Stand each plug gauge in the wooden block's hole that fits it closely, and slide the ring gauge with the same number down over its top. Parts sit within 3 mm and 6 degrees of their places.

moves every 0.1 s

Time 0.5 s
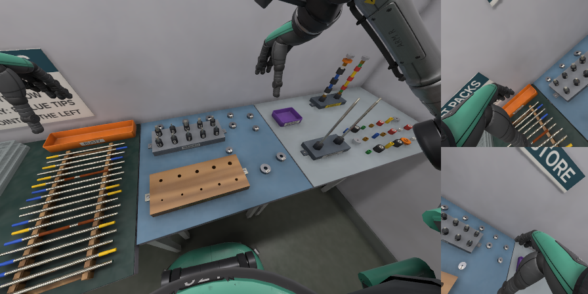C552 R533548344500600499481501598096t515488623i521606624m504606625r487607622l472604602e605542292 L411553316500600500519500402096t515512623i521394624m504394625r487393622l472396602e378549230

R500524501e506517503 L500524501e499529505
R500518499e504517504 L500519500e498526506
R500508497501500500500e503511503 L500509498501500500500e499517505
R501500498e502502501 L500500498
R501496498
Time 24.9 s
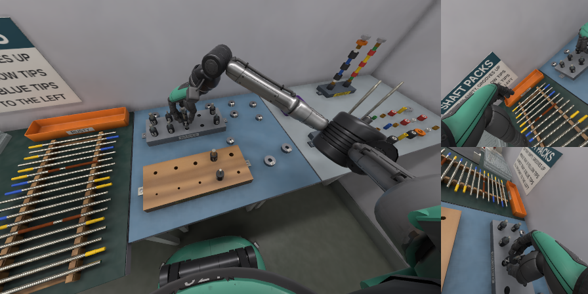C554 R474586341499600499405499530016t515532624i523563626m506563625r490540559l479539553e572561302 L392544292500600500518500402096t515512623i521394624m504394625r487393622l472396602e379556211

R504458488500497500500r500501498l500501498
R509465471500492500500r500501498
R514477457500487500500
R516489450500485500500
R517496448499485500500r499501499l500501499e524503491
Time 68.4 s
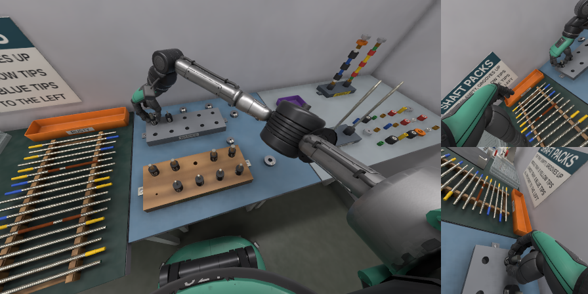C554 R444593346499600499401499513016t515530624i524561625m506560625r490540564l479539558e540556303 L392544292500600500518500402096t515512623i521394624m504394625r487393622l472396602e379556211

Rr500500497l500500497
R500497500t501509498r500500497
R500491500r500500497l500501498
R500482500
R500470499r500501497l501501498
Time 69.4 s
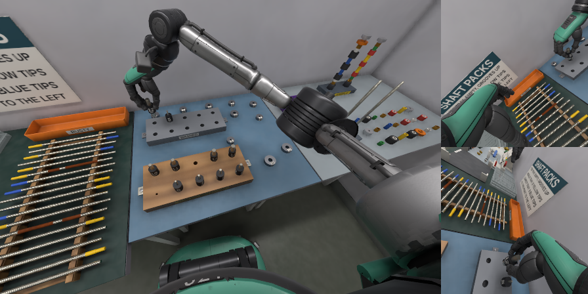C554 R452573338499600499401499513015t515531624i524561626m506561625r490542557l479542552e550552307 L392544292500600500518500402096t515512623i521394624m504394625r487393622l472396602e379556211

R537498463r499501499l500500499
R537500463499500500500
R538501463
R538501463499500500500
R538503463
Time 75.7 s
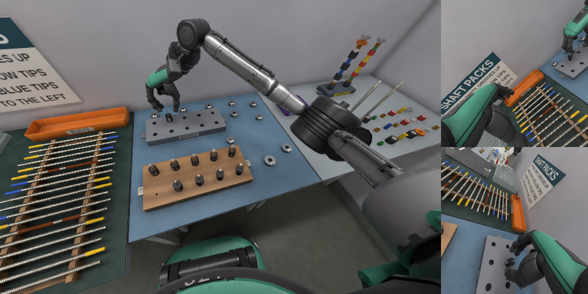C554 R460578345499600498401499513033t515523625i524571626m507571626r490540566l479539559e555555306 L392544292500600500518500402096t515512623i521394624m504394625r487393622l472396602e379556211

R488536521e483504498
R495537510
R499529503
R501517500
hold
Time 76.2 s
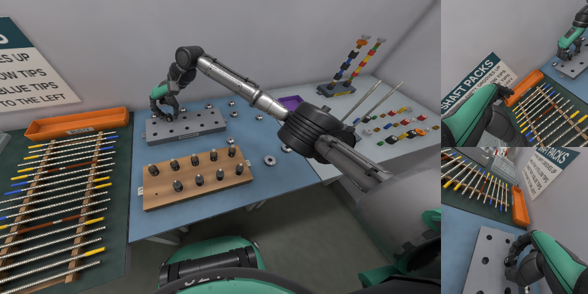C554 R457593350499600498401499513033t515523625i524571626m507571626r490540566l479539559e550558304 L392544292500600500518500402096t515512623i521394624m504394625r487393622l472396602e379556211

hold
hold
Rt500506500i500492500m500494500
Rt500512500i500488500m500488500
Rt500505499i500496499m500497499
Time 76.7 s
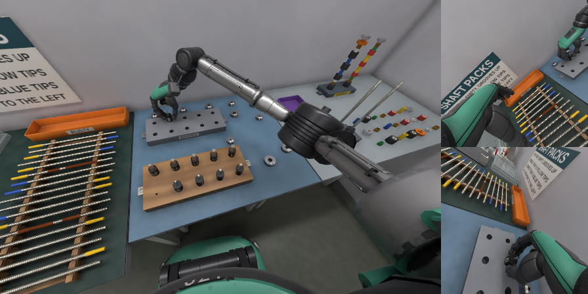C554 R457593350499600499401499513018t515530625i524563626m507563626r490540566l479539559e551558304 L392544292500600500518500402096t515512623i521394624m504394625r487393622l472396602e379556211

Rt501509498i499495498m499496498r500501498l500500498
Rt501510497i499494498m499496498r500500497
Rt501507498i499495499m500496499r500500497l501500497
Ri499495499r500500497
R500499500r500500497l501501498
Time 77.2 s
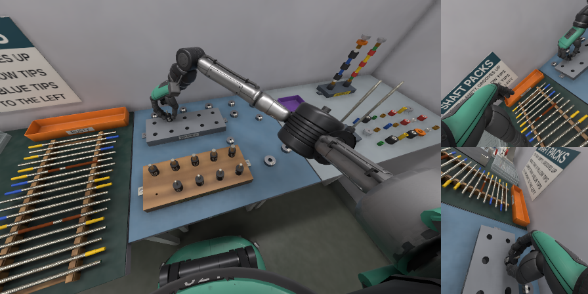C554 R457593350499600499401499513016t515531624i524562626m506562625r490540562l479539556e551558304 L392544292500600500518500402096t515512623i521394624m504394625r487393622l472396602e379556211

R500495500t500507498r500500497l500500498
R500488500r500500497l500500498
R500477499l500500498
R500465499t501508498m500497499r500501497l500501498
R500459490i499495498l500501498
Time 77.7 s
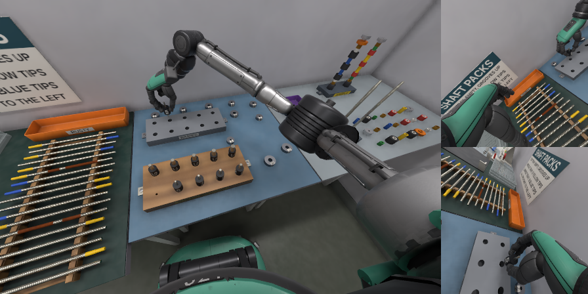C554 R457582350499600499401499513016t515531624i524562626m506562625r490541558l479540553e550555306 L392544292500600500518500402096t515512623i521394624m504394625r487393622l472396602e379556211

R501463476
R503474462r500501499l500501499
R504486453t501510498i499494499m500496499e520504499
R505495449r499501499l500501499e521507498
R505499448i499494498m499496498r499501499
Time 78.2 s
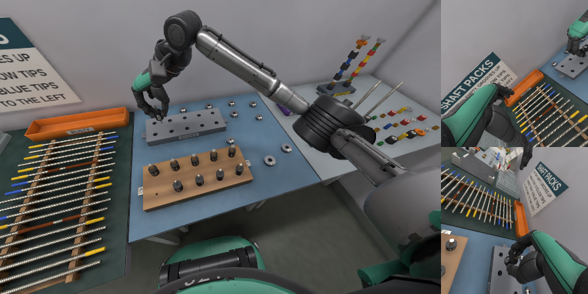C554 R459573328499600500401499513015t515532624i524562626m507562625r490542556l478542551e558554306 L392544292500600500518500402096t515512623i521394624m504394625r487393622l472396602e379556211

R504500448m499495498r500502499
R504500447
R504501447
R505501448500500501500
R505501448
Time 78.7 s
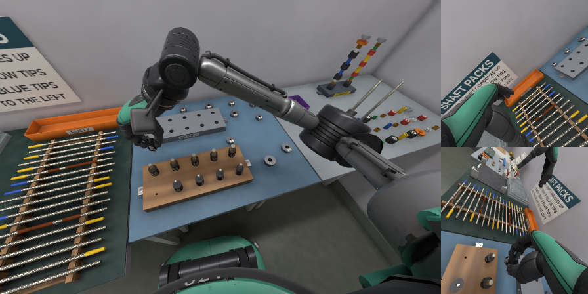C554 R462573301497600500401498513015t515531624i524562625m506562625r490543556l478542551e564559304 L392544292500600500518500402096t515512623i521394624m504394625r487393622l472396602e379556211

R504503448
R503510452
R503521459
R503527471
R502527486
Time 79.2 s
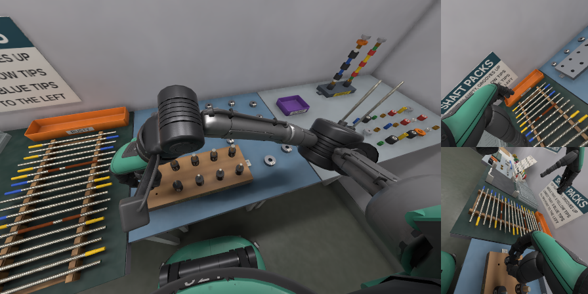C554 R464580282498600500401498513015t515531624i524562625m506562625r490543556l478542551e564565301 L392544292500600500518500402096t515512623i521394624m504394625r487393622l472396602e379556211

R501519497
R500510500
hold
hold
hold
R500502500501500499500
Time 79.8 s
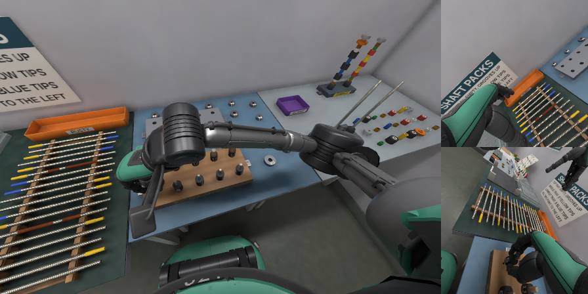C554 R464586281498600499401498513015t515531624i524562625m506562625r490543556l478542551e566567300 L392544292500600500518500402096t515512623i521394624m504394625r487393622l472396602e379556211

R499505500503500498500
R499507500e499497501
R499507500
R500505501
hold
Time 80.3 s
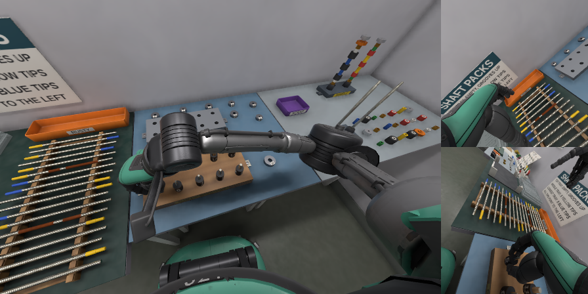C554 R463589281499600502401499513015t515531624i524562625m506562625r490543556l478542551e565567300 L392544292500600500518500402096t515512623i521394624m504394625r487393622l472396602e379556211

hold
hold
R500504499
R501509499
R501510499
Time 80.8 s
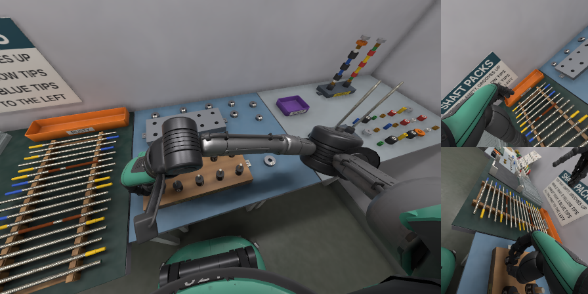C554 R463591281499600502401499513015t515531624i524562625m506562625r490543556l478542551e566568299 L392544292500600500518500402096t515512623i521394624m504394625r487393622l472396602e379556211

R500508500
hold
hold
hold
Rt501505499i500498500m500498499
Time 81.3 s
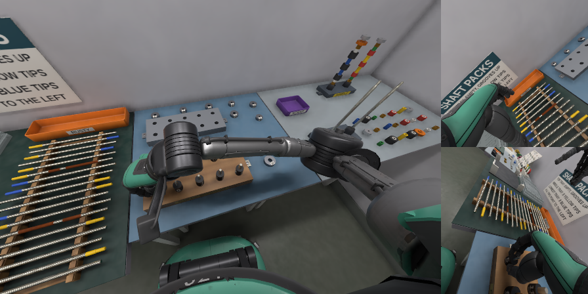C554 R463593281499600502401499513015t515531624i524562625m506562625r490543556l478542551e566569299 L392544292500600500518500402096t515512623i521394624m504394625r487393622l472396602e379556211

R501499500t500501500i500499500m500499500
R501498500t500499500i500501500m500501500
R500496500t500498500i500501500m500502500
R500484500t500498500i500502500m500502500
R501472502t500497500i500503500m500503500
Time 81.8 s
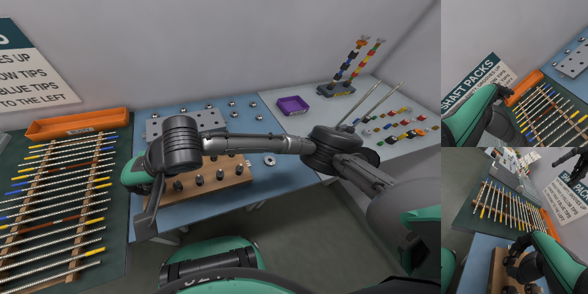C554 R463589281499600502401499513021t515529625i524564626m506564625r490543556l478542551e566568299 L392544292500600500518500402096t515512623i521394624m504394625r487393622l472396602e379556211

R504465514501500500500t500492500i500508500m500508500r500498504l500499503
R508467528t500487500i500513500m500514500
R512478542501500500500t500486500i500514500m500514501r500498507l501498506
R515490550502500500500r500500504l500499503
R517497554r500500503l500500503
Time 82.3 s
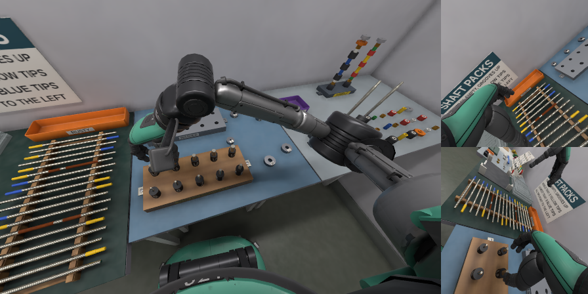C554 R469577300499600504401499513053t514513625i524581626m506581626r490541563l478540556e570561302 L392544292500600500518500402096t515512623i521394624m504394625r487393622l472396602e379556211

R517499554502500499500r500500502l500500502
R517500554502500499500
R516500554503500500500r500500502
R516499554l501500501
R517499554502500500500r500499501
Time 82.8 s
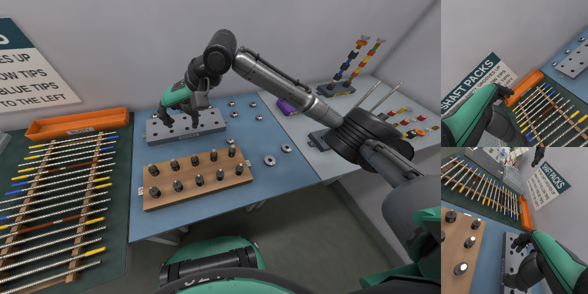C554 R477577328500600507401499513054t514512625i524581626m506581626r490541565l479540559e577558302 L392544292500600500518500402096t515512623i521394624m504394625r487393622l472396602e379556211

R517499554502500499500r500499501
R516500553503500499500l500499501
R516499553
R516500553503501500500e493489506
R516499554
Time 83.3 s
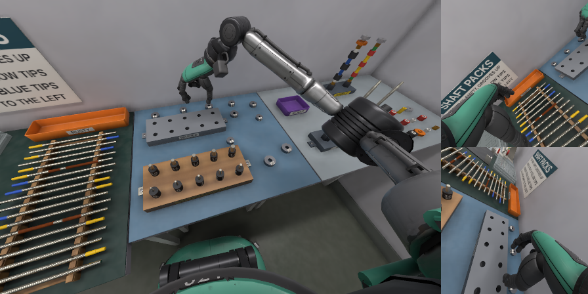C554 R485578357501599511401499513054t514512625i524581626m506581626r490540566l479539560e574554304 L392544292500600500518500402096t515512623i521394624m504394625r487393622l472396602e379556211

R516501553503500500500
R516508551
R514517546503500499500
R509532530
R504544513
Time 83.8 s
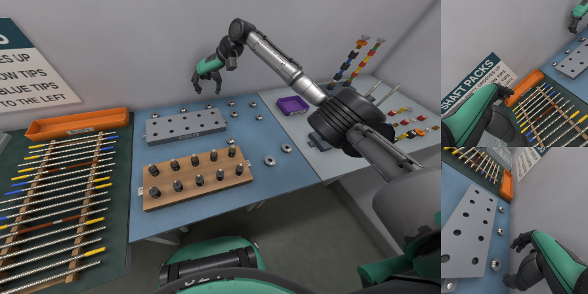C554 R491587378501599514401500513054t514512625i524581626m506581626r490540566l479539560e565551307 L392544292500600500518500402096t515512623i521394624m504394625r487393622l472396602e379556211

R501544502
R500532500
R500517500
hold
R500500499
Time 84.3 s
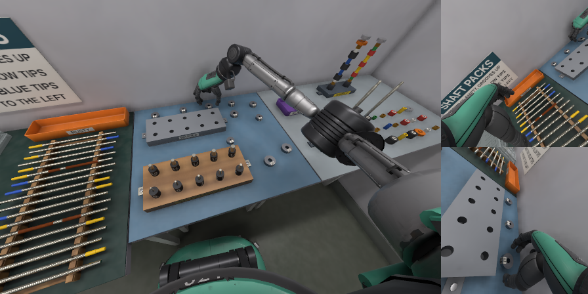C554 R491599379501599514401499513054t514512625i524581626m506581626r490540566l479539560e564557305 L392544292500600500518500402096t515512623i521394624m504394625r487393622l472396602e379556211

hold
R501501500t501503500i500497500m501496500
R500507500t501508500i500491500m501491500
R500512500t500512500i500488500m500487500
R500509499t500511500i500487500m500487500
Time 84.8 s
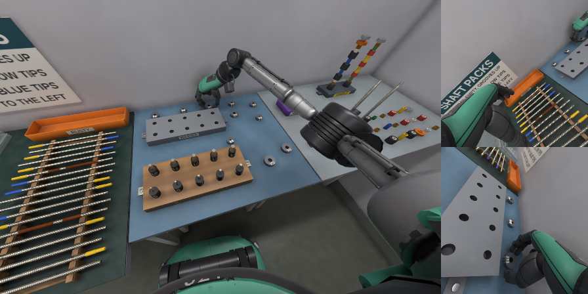C554 R491602379501599514401499513034t515521625i524571626m506570626r490540566l479539560e564558304 L392544292500600500518500402096t515512623i521394624m504394625r487393622l472396602e379556211

Rt500511500i500487500m500488500
Rt500511500i499493500m500493500
R501501500t500503499i499498499m500498498
Rt501508497i499497498m500497497r500500498l500501498
Rt502512496i499495498m499494497r500500497l501500497
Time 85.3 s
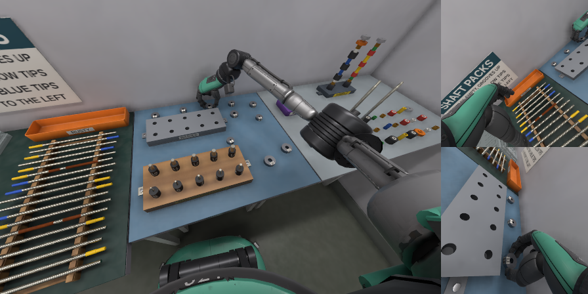C554 R491602379501599515401499513027t515524625i524567626m507566626r490540565l479539558e564558304 L392544292500600500518500402096t515512623i521394624m504394625r487393622l472396602e379556211

R500500500i499494498l501500497
R500498500t501513497i499493498m500493497r500500497l501501497
R500492500r500500497l501500498
R500482500m500494498l500500498
R500469500t501512497r500500497l500500498e504486505
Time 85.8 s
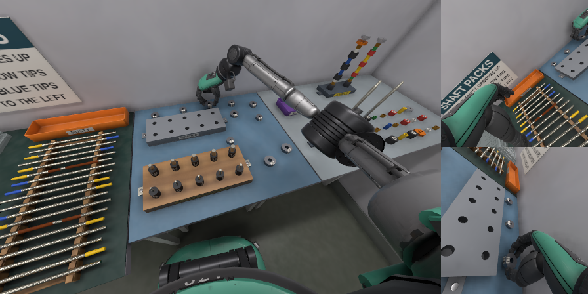C554 R491599378501599514401499513026t515524624i524567625m506565625r491540561l479539555e564557305 L392544292500600500518500402096t515512623i521394624m504394625r487393622l472396602e379556211

R500458499e504481506
R499451496r499501497l500501498e504480506
R497452490
R493465475
R490480460r500501499l500501499
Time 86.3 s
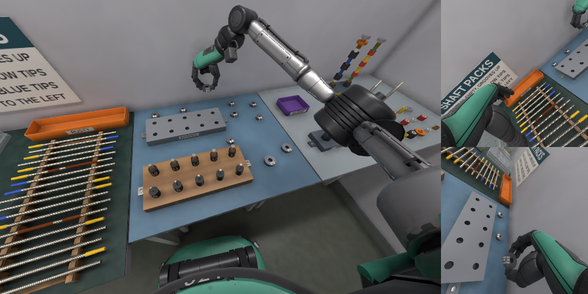C554 R489577371501599515401499513027t515524624i524567625m506565626r490541557l479541552e568549307 L392544292500600500518500402096t515512623i521394624m504394625r487393622l472396602e379556211

R488493450
R487498449
R486500448499500501500t500512498r500501499
R486500448e514506494
R487500448
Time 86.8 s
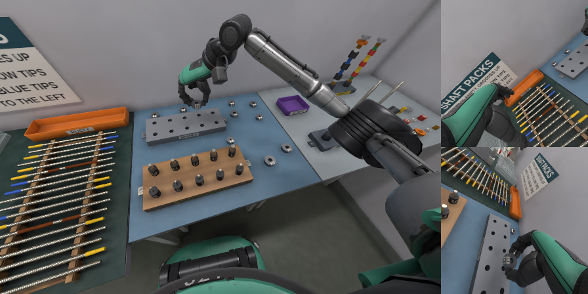C554 R484575348501599515401499513027t515524624i524566625m506565626r490542556l478542551e578554303 L392544292500600500518500402096t515512623i521394624m504394625r487393622l472396602e379556211

R487501448
R487501449
R487500449
R487500449
R487500449
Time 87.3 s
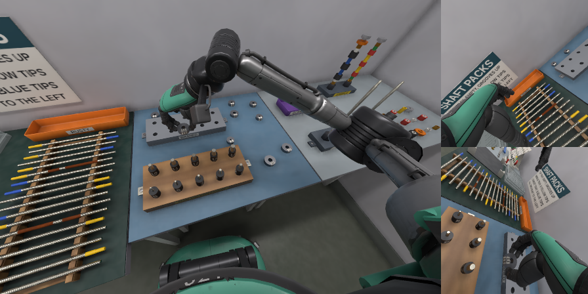C554 R477576318501599515401499513027t515524625i524566625m506565626r490542556l478542551e579557301 L392544292500600500518500402096t515512623i521394624m504394625r487393622l472396602e379556211

R487502450
R488505453
R491511465e493505500
R495515479499499500500
R498511491
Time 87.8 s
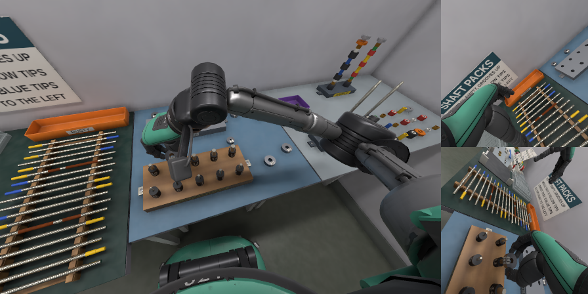C554 R473580301501599514401499513027t515524625i524566625m506565626r490542556l478542551e575560301 L392544292500600500518500402096t515512623i521394624m504394625r487393622l472396602e379556211

R500504497499500500500
hold
hold
R499502502
R498505503
R497508503
